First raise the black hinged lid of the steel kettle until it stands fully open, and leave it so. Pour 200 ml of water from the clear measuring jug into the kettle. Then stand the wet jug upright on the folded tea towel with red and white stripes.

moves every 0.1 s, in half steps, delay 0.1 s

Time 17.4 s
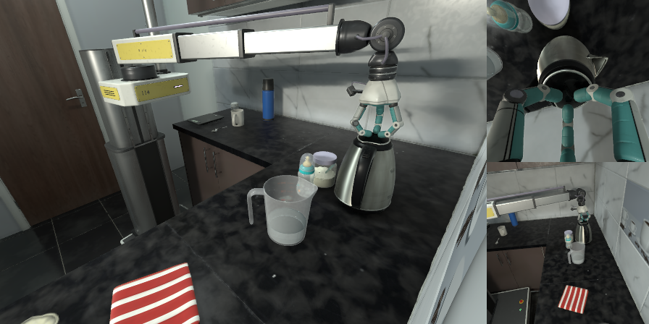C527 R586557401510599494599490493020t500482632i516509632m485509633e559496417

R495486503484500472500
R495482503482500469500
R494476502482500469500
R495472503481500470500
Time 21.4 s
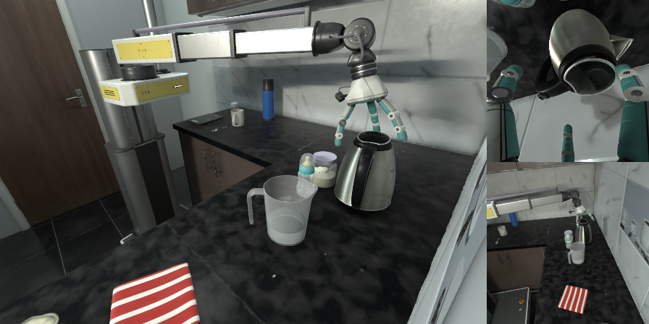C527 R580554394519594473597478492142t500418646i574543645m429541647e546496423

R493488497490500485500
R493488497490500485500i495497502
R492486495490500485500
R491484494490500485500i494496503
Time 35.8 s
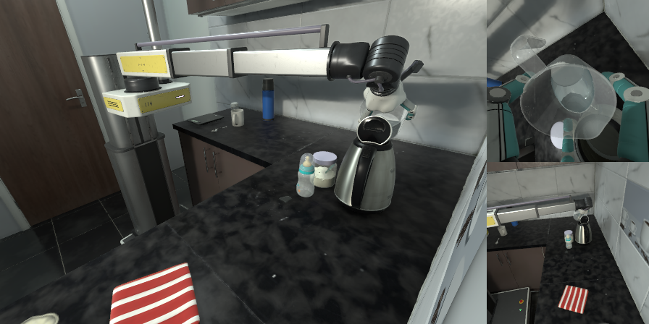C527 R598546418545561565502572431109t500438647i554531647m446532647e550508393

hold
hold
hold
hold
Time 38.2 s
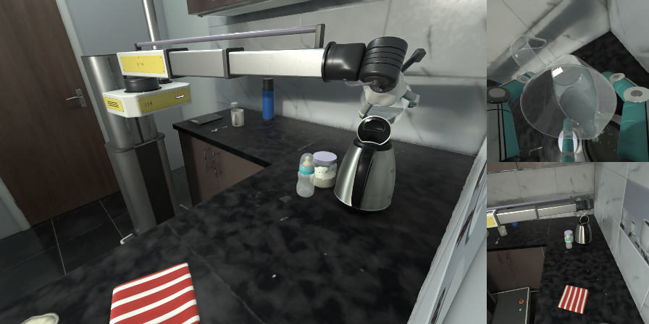C527 R597536416551546573510581442109t500438647i554532647m445532647e546508387

R499488498505500497500
R499488498505500497500
R497488499505500497500
R496488498505500497500
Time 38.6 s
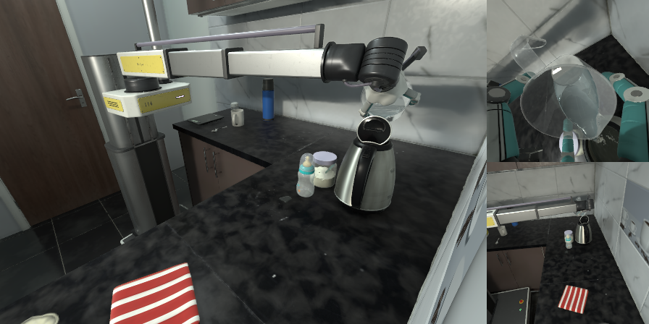C527 R596534416552543574511582444109t500438647i554532647m445532647e545508386

R496488498505500497500
R499486498505500497500
R499486498505500497500
R499488498504500495500
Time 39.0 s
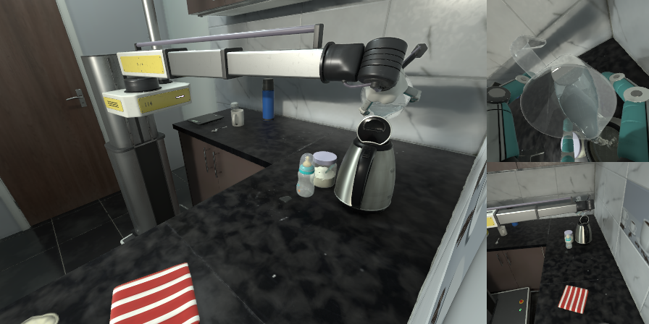C527 R596532416553540575513584447109t500438647i554532647m445532647e544508385

R497488499504500495500
R496488498505500497500
R496488498505500497500
R498488497505500497500
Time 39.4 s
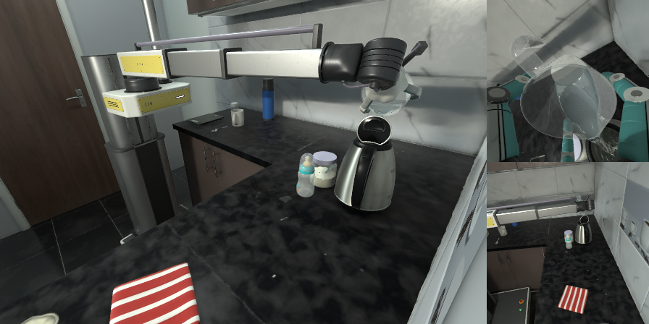C527 R596530415554537576514585449109t500438647i554532647m445532647e544508384

R499486498505500497500
R499488498505500497500
R496488498505500497500
R496488498505500497500
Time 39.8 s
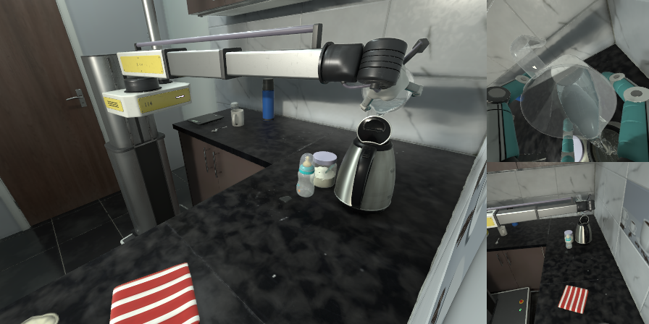C527 R596528415554533577516586452109t500438647i554532647m446532647e543508383

R496488498504500495500
R499488498504500495500
R499488498505500497500
R498488497505498497500
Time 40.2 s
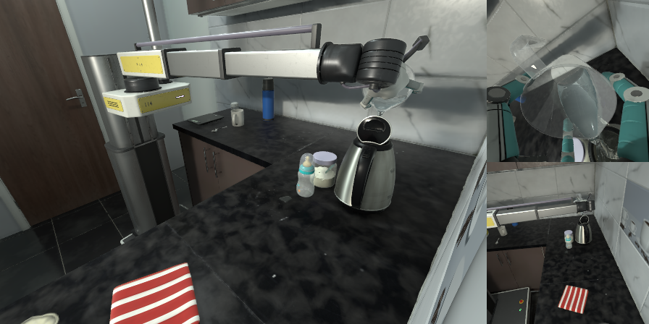C527 R595527415555530578518587453109t500438647i554532647m446532647e543508382

R496488498505500497500
R496488498505500497500
R497488499505500497500
hold
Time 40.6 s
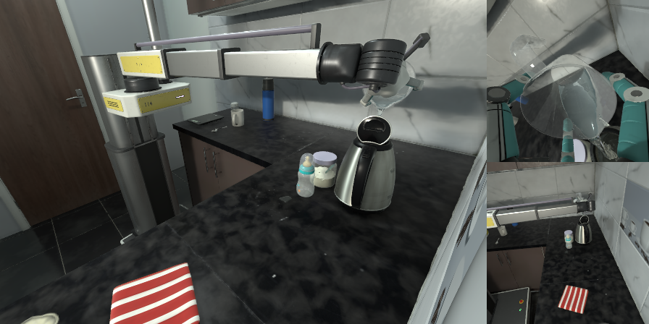C527 R595524414555527579520588456109t500438647i554532647m446532647e542508381

hold
R500496500
hold
hold
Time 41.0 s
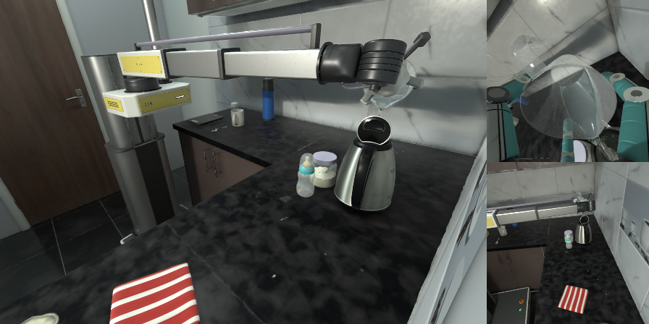C527 R595524414555526579520588457109t500438647i554531647m446532647e542508381

hold
hold
hold
hold
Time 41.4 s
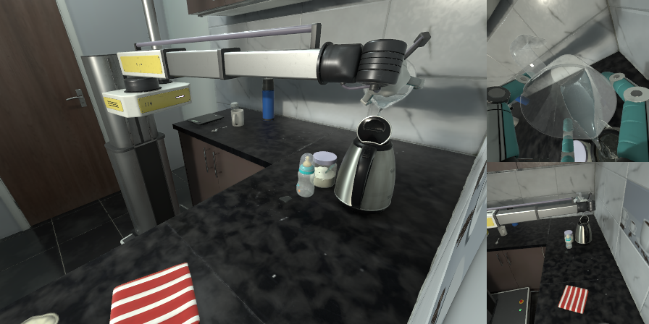C527 R595524414555526579520588457109t500438647i554531647m446532647e542508381

hold
hold
hold
hold
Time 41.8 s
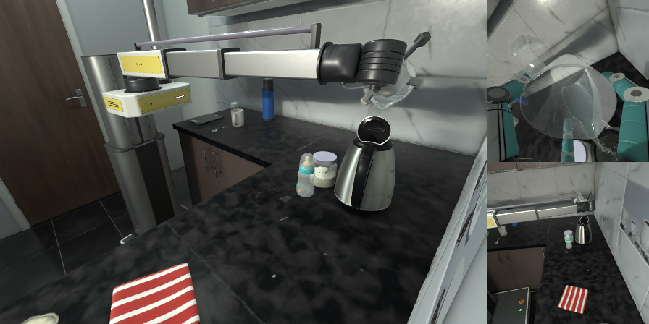C527 R595524414555526579520588457109t500438647i554531647m446532647e542508381

hold
hold
R500500500500500500500
R502514503493500504500
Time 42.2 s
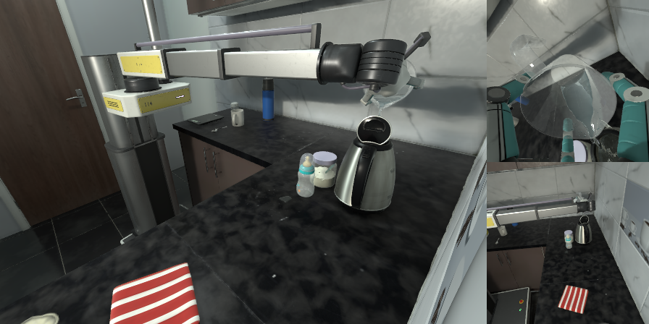C527 R595524414555527579520588457109t500438647i554531647m446532647e542508381

R504530507487500509500
R506542510481500512500
R508548512479500516500
R508548512479500516500
